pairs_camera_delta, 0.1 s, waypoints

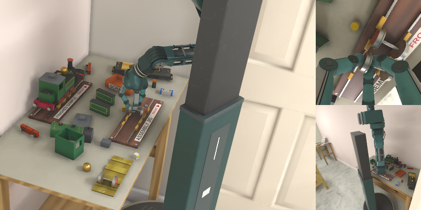R -96 8 1792, -12 85 52, 94 26 -21, 8, tips 0 -16 152, 8 5 153, -9 5 152. Base. Camera 1013, 12 -84 -52

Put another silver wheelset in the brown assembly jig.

position x=-2 y=+3 z=+2 rotation rx=-0.3 ry=+1.0 rz=-0.7 grip=-8 thumb thumb_x=+0 thumb_y=+11 thumb_z=-5 index index_x=-14 index_y=-7 index_z=-8 middle middle_x=+13 middle_y=-9 middle_z=-8 | base forward=+0 left=+0 turn_left=+0.0
